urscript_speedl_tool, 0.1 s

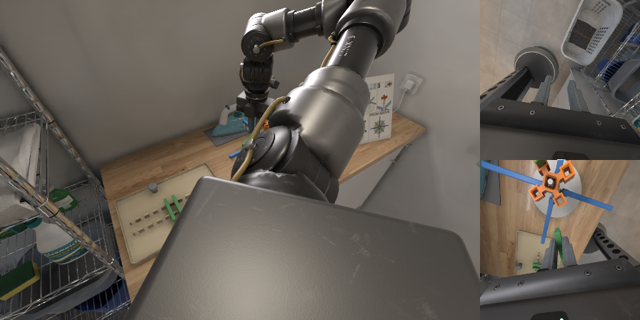R 47 455 575, 0 100 -1, 88 0 -48, 11. L -362 602 -173, 0 100 0, -70 0 72, 32. Head -74 46. Camera 1626, 0 72 70, 100 0 0

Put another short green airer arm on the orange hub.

speedl(in_tool([0.117, 0.071, -0.057, 0.03, 0.05, -0.73]), a=5) # right
rq_move(255) # right
speedl(in_tool([0.000, 0.000, 0.000, 0.00, 0.00, 0.00]), a=5) # left
rq_move(181) # left
set_head([0.00, 0.00])
